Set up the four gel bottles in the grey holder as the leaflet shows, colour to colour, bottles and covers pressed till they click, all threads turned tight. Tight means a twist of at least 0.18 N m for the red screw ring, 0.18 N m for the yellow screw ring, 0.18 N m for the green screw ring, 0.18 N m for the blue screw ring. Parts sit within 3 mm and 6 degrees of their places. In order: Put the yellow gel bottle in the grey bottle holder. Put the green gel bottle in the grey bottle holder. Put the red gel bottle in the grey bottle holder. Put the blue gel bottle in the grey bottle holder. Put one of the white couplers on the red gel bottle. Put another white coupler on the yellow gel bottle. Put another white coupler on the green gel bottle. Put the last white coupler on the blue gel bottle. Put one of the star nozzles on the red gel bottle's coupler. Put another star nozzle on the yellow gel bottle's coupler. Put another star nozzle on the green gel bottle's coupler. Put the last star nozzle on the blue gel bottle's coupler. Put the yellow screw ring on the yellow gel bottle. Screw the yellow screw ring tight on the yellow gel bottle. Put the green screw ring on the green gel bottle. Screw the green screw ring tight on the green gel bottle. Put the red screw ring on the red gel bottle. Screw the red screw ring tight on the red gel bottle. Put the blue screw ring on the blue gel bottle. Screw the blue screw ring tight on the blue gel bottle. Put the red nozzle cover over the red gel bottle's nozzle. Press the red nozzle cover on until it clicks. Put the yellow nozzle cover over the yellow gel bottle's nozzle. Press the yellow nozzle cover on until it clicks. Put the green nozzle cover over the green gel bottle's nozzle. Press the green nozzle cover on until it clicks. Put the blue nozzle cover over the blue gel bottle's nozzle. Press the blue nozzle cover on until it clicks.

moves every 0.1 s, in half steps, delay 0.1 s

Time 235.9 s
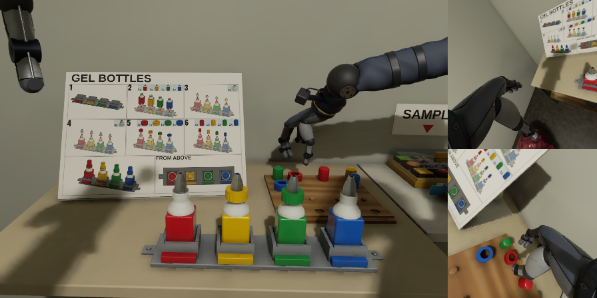C519 R550574457500600500448500585046t515517624i524577625m506578626r490540566l479539560e638503413 L456511327500600500574500433096t515512623i521394624m504394625r487393622l472396602e459499240

R500538500
R501546502
R500542500e486508504
R500532500e488502503
R502520499
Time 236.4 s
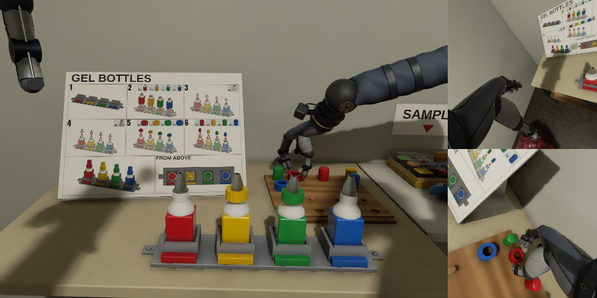C519 R550584457500600500448500585046t515517624i524577625m506578626r490540566l479539560e635505414 L456511327500600500574500433096t515512623i521394624m504394625r487393622l472396602e459499240

R502508499
hold
R500500500
hold
Rt500504500i499496500m500495500
Rt500505500i499495500m500494500
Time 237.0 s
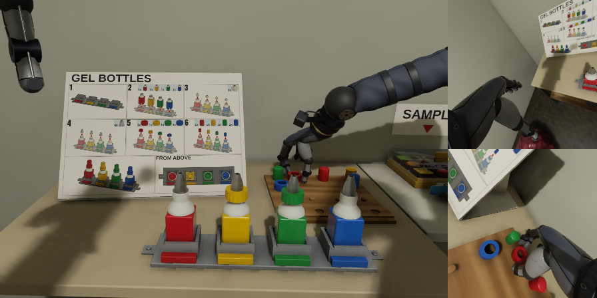C519 R550586457500600500448500585044t515518624i524576625m506576626r490540566l479539560e635506414 L456511327500600500574500433096t515512623i521394624m504394625r487393622l472396602e459499240

Rt500505500i500495500m500494500
Rt500504500i500495500m500494500
Rt500504500i500495500m500494500
Rt500504500i500495500m500494500
Rt500501500i500499500m500499499
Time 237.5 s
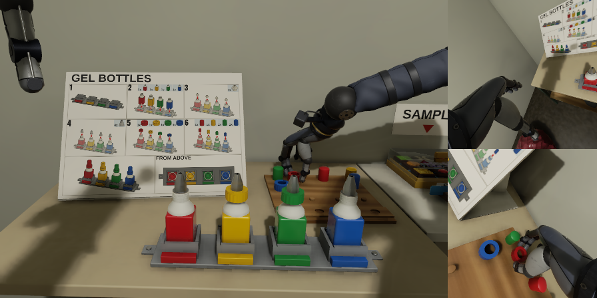C519 R550585457500600500448500585031t515522625i524569626m506568626r490540566l479539560e635506414 L456511327500600500574500433096t515512623i521394624m504394625r487393622l472396602e459499240

Rt501508498i500498499m500497498l500500499
Rt501515496i499495498m500494497r500500497l500500497
Rt502518495i499492498m500491497l501500497
Rr500500497
Rt501516496i499491498r500500497l501501497
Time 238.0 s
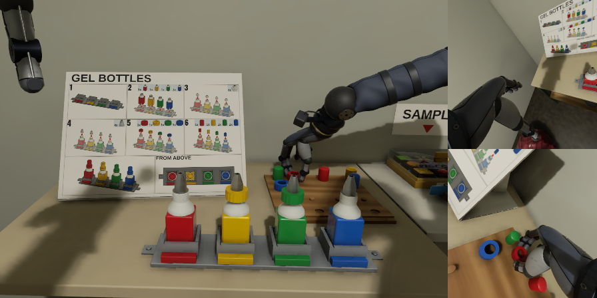C519 R550586457500600500448500585028t516525624i524569625m506567625r490540563l479539557e635506414 L456511327500600500574500433096t515512623i521394624m504394625r487393622l472396602e459499240

hold
Rr500500497
Rr500500497l500500498
R500496500
R500478500
R498456497500498500500r500501498l500501499
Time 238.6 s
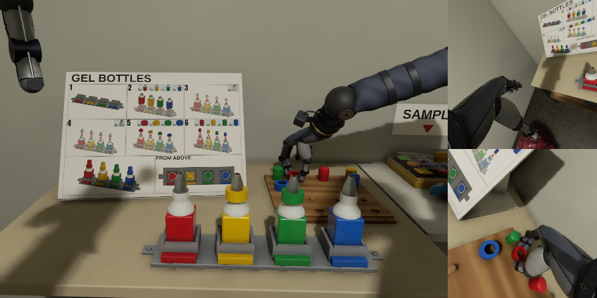C519 R550585457500600500448500585028t516525624i524569625m506567625r490540558l479540553e635505414 L456511327500600500574500433096t515512623i521394624m504394625r487393622l472396602e459499240

R486446483500486500500
R473446470500474500500
R465460461500466500500t500516496r499501499l500501499
R464476459500464500500
R463482457500464500500
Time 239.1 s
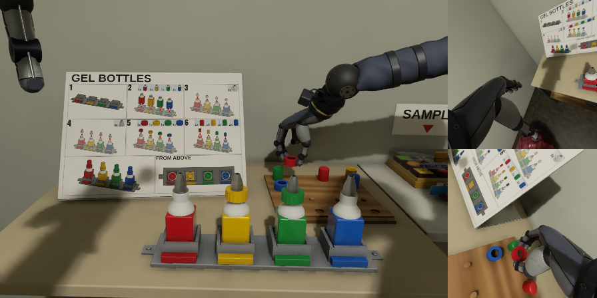C519 R545573450500600500431500573028t515525624i524569625m506567625r490541556l478541551e637502414 L456511327500600500574500433096t515512623i521394624m504394625r487393622l472396602e459499240

R463482457500462500500r500502499e485486503
R463482457500462500500
R464482459498464501500
R463482457498464501500
R464482459500462500500
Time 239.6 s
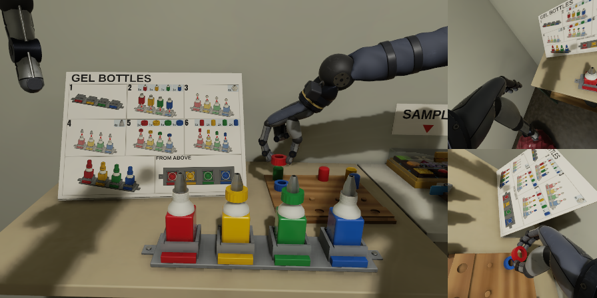C519 R534568439500600500411500545028t515525624i524569625m506567625r490543556l478542551e632499414 L456511327500600500574500433096t515512623i521394624m504394625r487393622l472396602e459498239

R464482459500462500500
R463482457500464500500
R463482457500464500500
R463482457498462501500e469496503
R464482459498462501500
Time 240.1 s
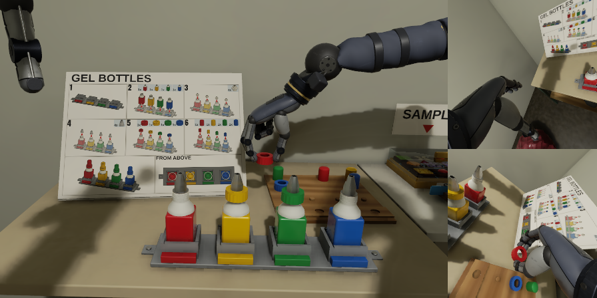C519 R524563427500600500401500511028t515525624i524569625m506567625r490543556l478542551e625499415 L456511327500600500574500433096t515512623i521394624m504394625r487393622l472396602e459499239

R464482459500464500500
R466482458500464500500
R465482456500462500500
R464482459500462500500
R463482457500464500500
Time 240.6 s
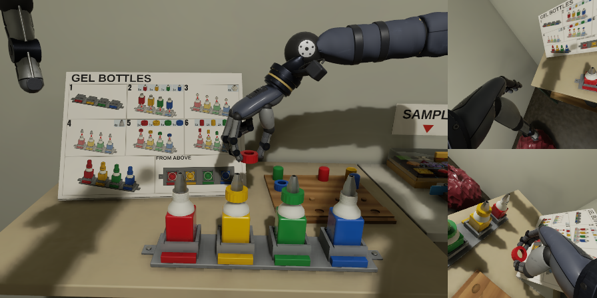C519 R514558415500600500403500476028t515525624i524569625m506567625r490543556l478542551e614500416 L456511327500600500574500433096t515512623i521394624m504394625r487393622l472396602e459499240

R463482457500464500500e450496496
R464482459500464500500
R464480459500464500500
R464482459500464500500
R463482457498462501500
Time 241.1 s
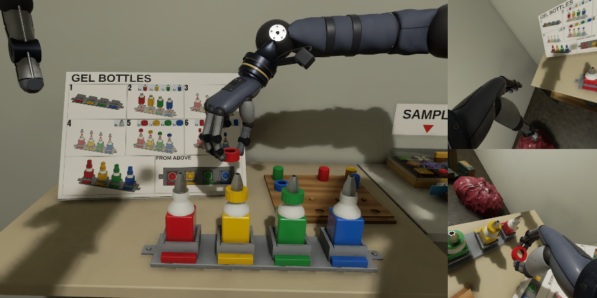C519 R504553404500600500417500444028t515525624i524569625m506567625r490543556l478542551e600500414 L456511327500600500574500433096t515512623i521394624m504394625r487393622l472396602e459499240

R463482457498462501500
R464482459500464500500
R464482459500464500500e436496477
R463482457500464500500e432492472
R463482457500464500500
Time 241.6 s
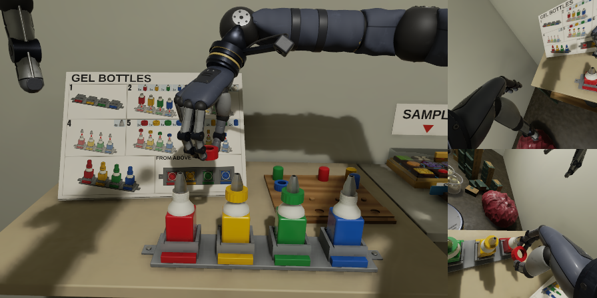C519 R494548392500600500442500419028t515525624i524569625m506567625r490543556l478542551e582501409 L456511327500600500574500433096t515512623i521394624m504394625r487393622l472396602e459498240

R464486459500464500500
R466490462500466500500
R477508472502476499500
R488524484502488499500
R497520495500496500500
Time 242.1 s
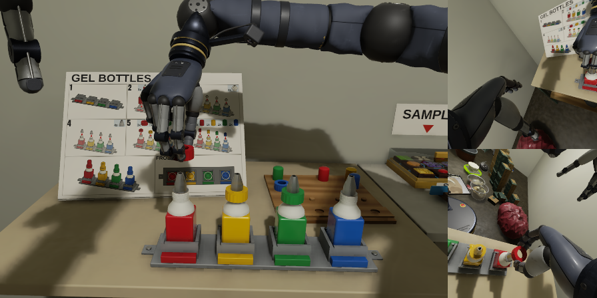C519 R486546383500600500466500406028t515525624i524569625m506567625r490543556l478542551e569502401 L456511327500600500574500433096t515512623i521394624m504394625r487393622l472396602e459499240

hold
R501500502
hold
hold
hold
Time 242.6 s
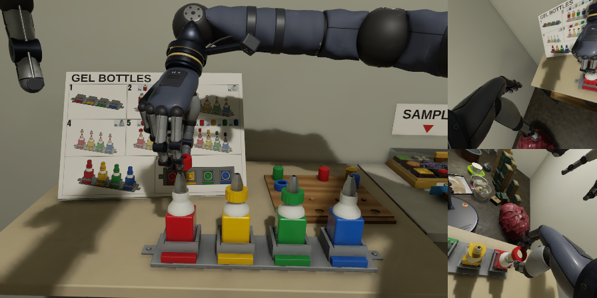C519 R486549382500600500468500405028t515525624i524569625m506567625r490543556l478542551e568503401 L456511327500600500574500433096t515512623i521394624m504394625r487393622l472396602e459499240

hold
R500510500
R500522500500498500500t502516496i498491498
R500530500
R500530500e503508501
R500530500
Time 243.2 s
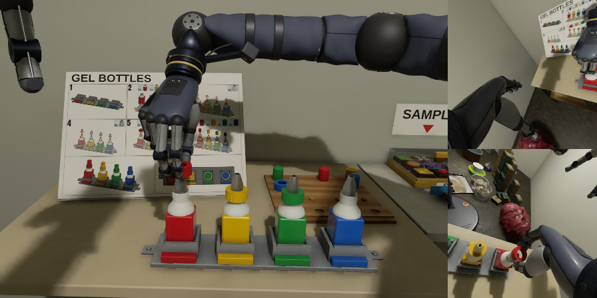C519 R486553383500600500468500405028t515525624i524569625m506567625r490543556l478542551e568506401 L456511327500600500574500433096t515512623i521394624m504394625r487393622l472396602e459499239

R500526500
R500524500
R500516500
R502508499
hold
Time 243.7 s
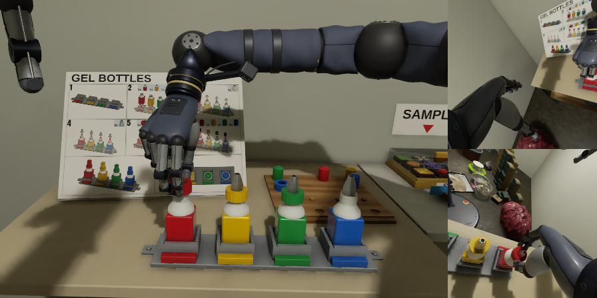C519 R486560383500600500468500405028t516525624i523569625m506567625r490543556l478542551e568508401 L456511327500600500574500433096t515512623i521394624m504394625r487393622l472396602e459499239

hold
R502500499500526500500
R502500499500552500500
R502500499501572502500e563470536
R502500499501584502500
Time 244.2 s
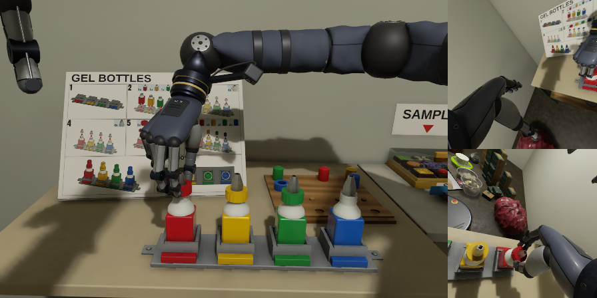C519 R486560382500600500445500416028t515524624i523568625m506567625r490543556l478542551e576505406 L456511327500600500574500433096t515512623i521394624m504394625r487393622l472396602e459499240

R501498497500584500500
R501498497500578500500e530426502
R502500499498574501500e512404485
R500500500498568501500
R500498500500562500500
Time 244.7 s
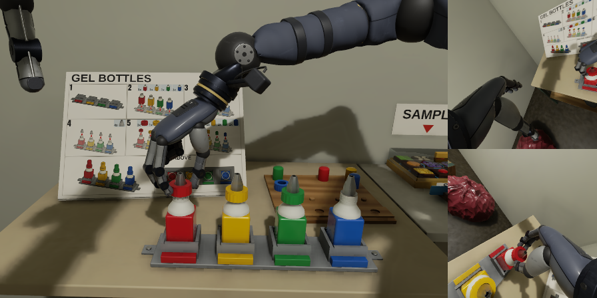C519 R486560383500600499403500475028t514524624i523568625m506567625r490543556l478542551e583485405 L456511327500600500574500433096t515512623i521394624m504394625r487393622l472396602e459499240

R500498500502560499500e475428457
R499500498502562499500e478460469
R499500498502564499500e480496487
R499500498502568499500
R500500500502584499500
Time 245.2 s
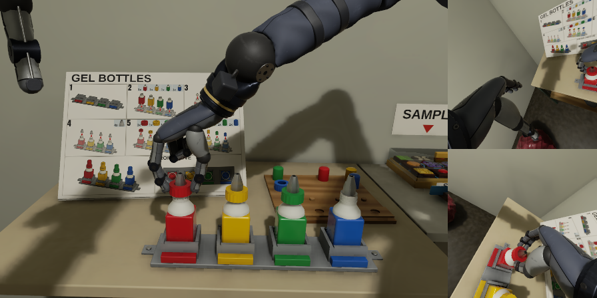C519 R486560382500600499405501533028t514524624i523568625m506567625r490543556l478542551e577476399 L456511327500600500574500433096t515512623i521394624m504394625r487393622l472396602e459499240

R499500498503596501500e446510468
R498500497503602501500e442552483
R501500497500602500500e437562479
R502504499499600498500
R499502498501594497500
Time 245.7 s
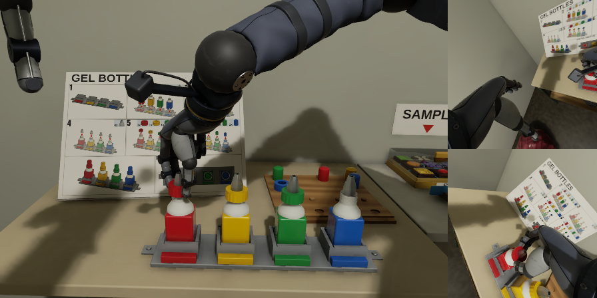C519 R486560382499600499467500594028t514524624i523568625m506567625r490543556l478542551e562485391 L456511327500600500574500433096t515512623i521394624m504394625r487393622l472396602e459499240

R498502497501590497500
R498502497501590497500e446546454
R499502498499590498500e453572464
R500502500499586498500e458580465
R501504502499574498500
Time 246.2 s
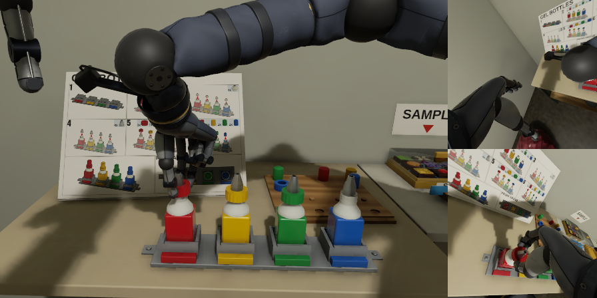C519 R485560382499600500549500587028t514524624i523568625m506567625r490543556l478542551e548500380 L456511327500600500574500433096t515512623i521394624m504394625r487393622l472396602e459499240

R502502499499556498500
R501502497500530500500
R499502498500510500500
hold
hold
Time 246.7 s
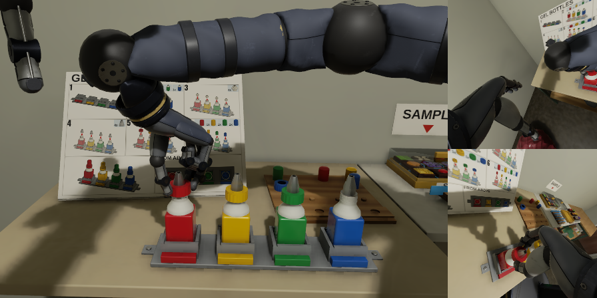C519 R486560382500600501575500566028t515524624i523568625m506567625r490543556l478542551e545504375 L456511327500600500574500433096t515512623i521394624m504394625r487393622l472396602e459499240

Rt502511498i499495499m500495499
Rt500503500i500499500m500499500
Rt500499500i500501500m500501500
R500502500500494500500t500498500i500502500m500502500
R500502500500472500500t500497500i500503500m500503500
R500500500500448500500t500495500i500505500m500507500r500499501l500500501
R501498502500422500500i500505500r500498504l500498504
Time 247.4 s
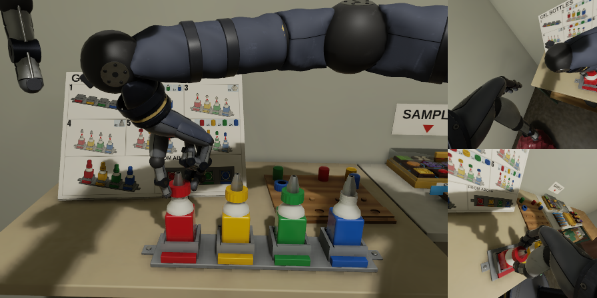C519 R485560382500600500565500576035t514521624i524571625m506570626r490543556l478542551e547502379 L456511327500600500574500433096t515512623i521394624m504394625r487393622l472396602e459499240

R501498502500402500500t501498500l500499503
R503498501500394500500r500498506l501498505e561466565
R502500499498394501500r500500504l500500503
R502500499497392499500r500500504l500500503
R502500499500392500500r500500502l500500502
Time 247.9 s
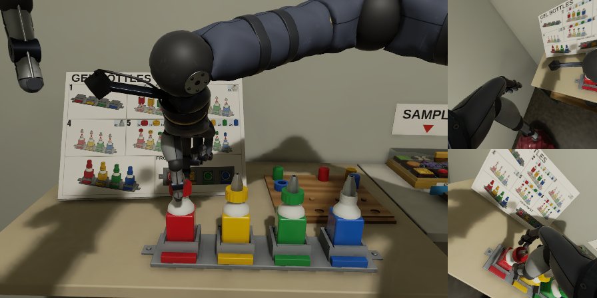C519 R485560382500600500487500599043t515518624i524576625m506576626r490541562l478539557e560496393 L456511327500600500574500433096t515512623i521394624m504394625r487393622l472396602e459499239

R502500499500392500500r500500502
R502500499500394500500r500500502l501500501e577508550
R501500502498400501500l501500501
R501500502498408501500r500499501
R499500503498416501500e539516520
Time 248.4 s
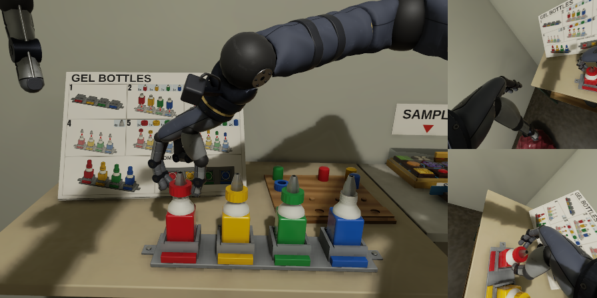C519 R486560382500600501406500535043t515518624i524576625m506576626r490541566l479540559e582498409 L456511327500600500574500433096t515512623i521394624m504394625r487393622l472396602e459499239

R498498501498422501500
R498500501498426501500
R499502503500428500500
R499500503500426500500e487566499
R500500500500424500500e472582490
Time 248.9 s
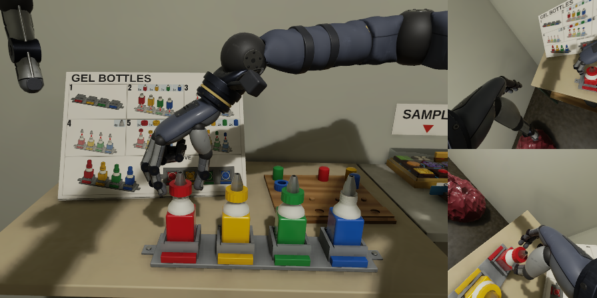C519 R486560382500600500407500464043t515518624i524576625m506576626r490540566l479539559e584508410 L456511327500600500574500433096t515512623i521394624m504394625r487393622l472396602e459499240

R500502500500416500500e456578476
R501500502500406500500
R500502500500410500500
R499500498501424502500
R499500498500448500500
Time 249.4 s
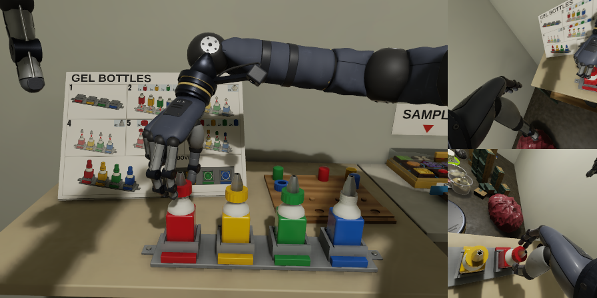C519 R486560382500600499460499408043t515518624i524576625m506576626r490540566l479539559e568519401 L456511327500600500574500433096t515512623i521394624m504394625r487393622l472396602e459499240

hold
hold
R501500502503500501500
hold
R500500500t500501500i500499500m500499500
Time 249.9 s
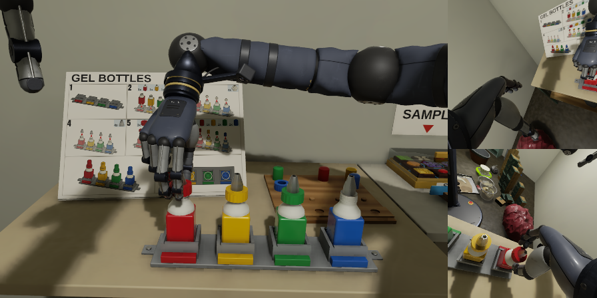C519 R486560382500600500475500403043t515518624i524576625m506576626r490540566l479539559e565518399 L456511327500600500574500433096t515512623i521394624m504394625r487393622l472396602e459499240

Rt500505500i500495500m500495500
Rt500505500
Rt500505500i500495500m500494500
R500500500500498500500t500504500i500495500m500494500
Rt500501500i500495500m500494500
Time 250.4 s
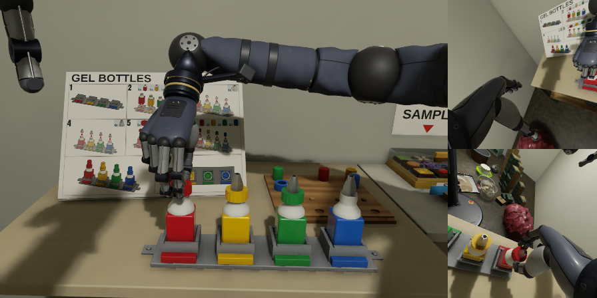C519 R486560383500600500475500403032t515523625i524570625m506569626r490540566l479539559e565518399 L456511327500600500574500433096t515512623i521394624m504394625r487393622l472396602e459499240

Rt500501500i500499500m500499500
Rt500509498i500497499m500497498r500500499l500500499
Rt501516496i499495498m500495497r500500497l500500497
R502500499500516500500t501519495i499492498m500493497
R502500499500540500500t501517496m500492497r500500497l501500497e540504529
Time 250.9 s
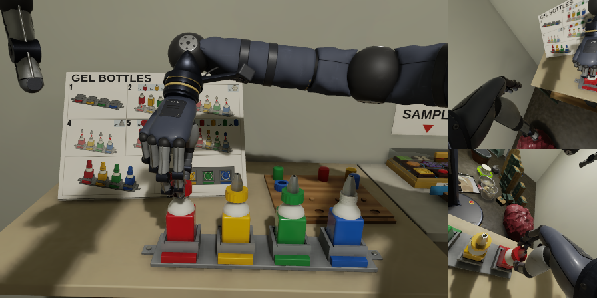C519 R486560382500600500475500403029t515525624i524569625m506568625r490540564l479540557e566519400 L456511327500600500574500433096t515512623i521394624m504394625r487393622l472396602e459499240

R503500501500564500500i499491498m500491497r500500497
R502500499500582500500t502517496r500500497l501501498e570498543
R502500499500588500500r500500497l500501498
R499500498498588501500
R499500498498586501500r500501497l500500498e539470520
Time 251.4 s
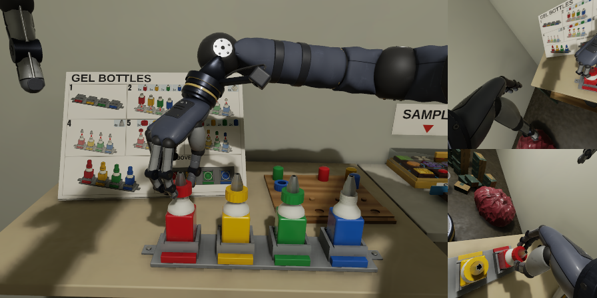C519 R486560382500600501420501440028t514525624i524568625m506567625r490540560l479540554e583517409 L456511327500600500574500433096t515512623i521394624m504394625r487393622l472396602e459499240

R500500500500582500500
R500500500500582500500e507482503
R498498501498586501500t503517495r499501499l500501499
R498500501500588500500
R500500500500594500500e458484482
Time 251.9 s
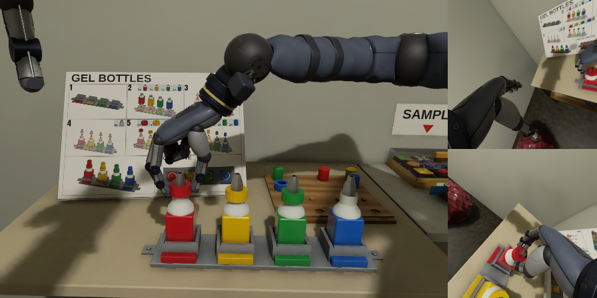C519 R486560383500600500401500515028t515525624i524568625m506567625r490541557l478541552e584512410 L456511327500600500574500433096t515512623i521394624m504394625r487393622l472396602e459498239

R499500498500600500500t503517496r500501499l500501499
R499500498500604500500
R499500498501604497500e423498454
R500500500501604497500
R502500499501602497500e422498441
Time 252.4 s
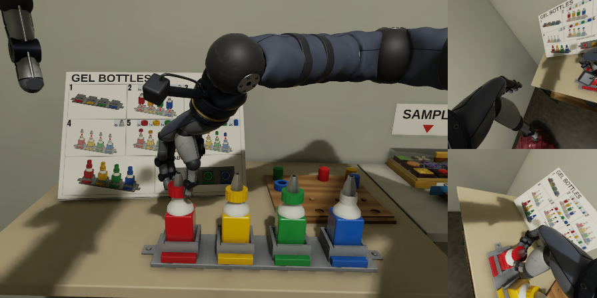C519 R486560382499600500453500588028t515525624i524568625m506567625r490542556l478542551e566511400 L456511327500600500574500433096t515512623i521394624m504394625r487393622l472396602e459499240

R501502497501590497500e434478442 Le500500500
R499500498501572497500e448460448
R500500500499546498500e468466466
hold
hold
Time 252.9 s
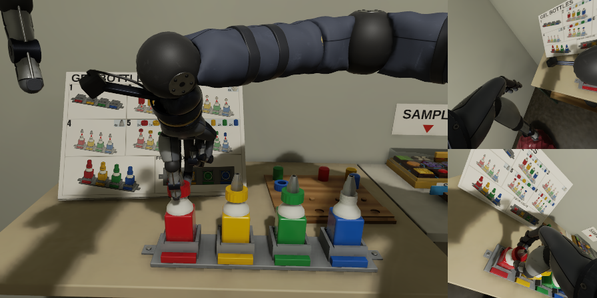C519 R485560382500600500515500599028t515525624i524568625m506567625r490542556l478542551e555504390 L456511327500600500574500433096t515512623i521394624m504394625r487393622l472396602e459498240

hold
hold
Rt503516496i498492498m499493498r500501500
Rt501507499i499497499m500497499
Rt500499500i500501500m501500500r500499500
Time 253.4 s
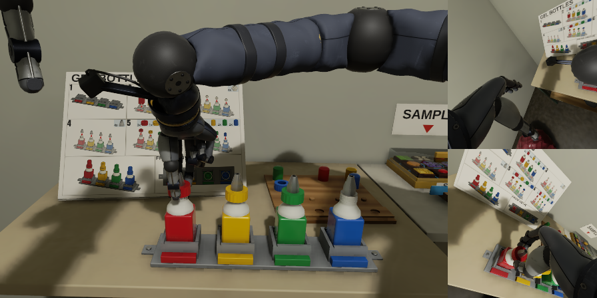C519 R486560382500600500515500599028t516524624i524569625m506567625r490543556l478542551e555504390 L456511327500600500574500433096t515512623i521394624m504394625r487393622l472396602e459498239

R500500500500496500500t500498500i501502500m501502500r500499500
R500500500500476500500t500497500i500503500m500503500
R500500500500454500500t500497500i500504500m500504500
R501498502500430500500t500495500i500505500m500507500r500500503l500499501
R503498501500412500500t500497500m500505500r500499504l501497503e562488553
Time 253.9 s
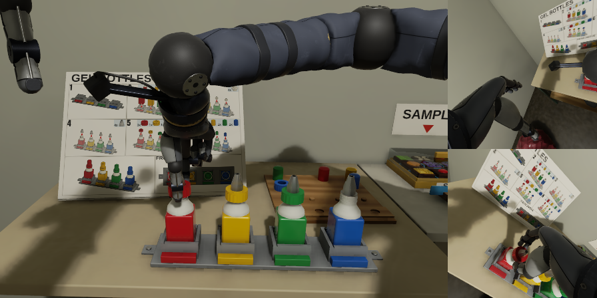C519 R485561382500600500482500598039t515519624i524574625m507573625r490541557l478542551e561503395 L456511327500600500574500433096t515512623i521394624m504394625r487393622l472396602e459499239

R503498501498404501500r500499507l501497504
R502500499498402501500l501499506e577498553
R500500500498402501500r500500504l500500505
R501500502500402500500e570506538
R501500502500408500500r500500502l500500502
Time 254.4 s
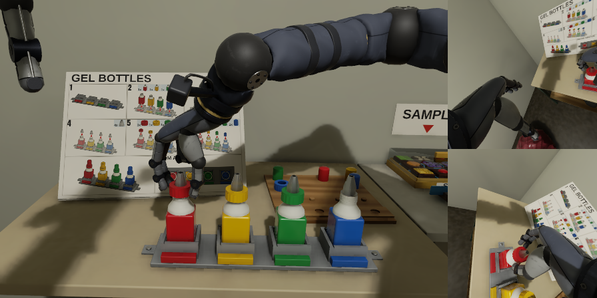C519 R486561382501600500411501545043t515518624i524576625m507576625r490540564l479539558e579503408 L456511327500600500574500433096t515512623i521394624m504394625r487393622l472396602e459499239

R501498502498414501500e543500520
R501500502498418501500i499500500
R499498503498422501500
R498500501498424501500
R498500501498422501500e485530495 Le500502500
